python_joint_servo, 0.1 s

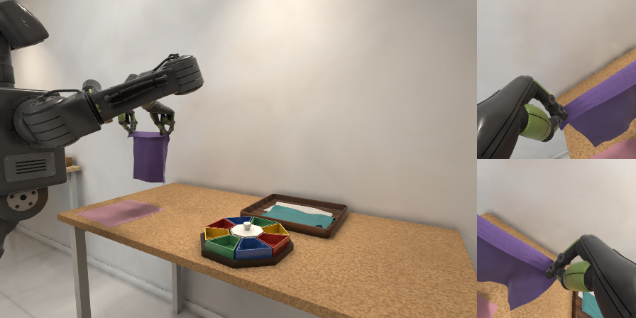R joints 117 34 -98 116 -118 77 -92, 508 -69 325, 25 6 -97, 97 0 25, 0, tips 12 56 119, 23 43 123, 5 69 124, -10 43 56, -22 42 51. L joints 69 32 -39 117 40 -105 51, 521 141 325, 24 -8 -97, -97 1 -24, 0, tips 13 -44 120, 23 -43 123, 6 -54 122, -10 -43 56, -22 -42 51. Torso joints 415. Base. Camera -296 -902 386, 85 51 -14, 52 -86 1
right.servo_j([2.045, 0.597, -1.717, 2.020, -2.056, 1.347, -1.612])
right.gripper.move(0.000)
right.move_thumb(0.012, 0.056, 0.119)
right.move_index(0.023, 0.043, 0.123)
right.move_middle(0.005, 0.069, 0.124)
right.move_ring(-0.010, 0.043, 0.056)
right.move_little(-0.022, 0.042, 0.051)
left.servo_j([1.209, 0.550, -0.681, 2.034, 0.707, -1.826, 0.892])
left.gripper.move(0.000)
left.move_thumb(0.013, -0.044, 0.120)
left.move_index(0.023, -0.043, 0.123)
left.move_middle(0.006, -0.054, 0.122)
left.move_ring(-0.010, -0.043, 0.056)
left.move_little(-0.022, -0.042, 0.051)
torso.move(0.415)
base.move(0.000, 0.000, 0.000)

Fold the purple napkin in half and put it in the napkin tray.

right.servo_j([2.045, 0.596, -1.717, 2.019, -2.056, 1.347, -1.612])
right.move_thumb(0.019, 0.078, 0.106)
right.move_index(0.018, 0.032, 0.117)
right.move_middle(0.005, 0.058, 0.120)
right.move_ring(-0.011, 0.042, 0.056)
right.move_little(-0.021, 0.041, 0.052)
left.servo_j([1.209, 0.552, -0.681, 2.035, 0.707, -1.826, 0.892])
left.move_thumb(0.019, -0.065, 0.109)
left.move_index(0.018, -0.031, 0.116)
left.move_middle(0.006, -0.045, 0.118)
left.move_little(-0.021, -0.041, 0.051)
base.move(0.010, -0.038, -0.002)
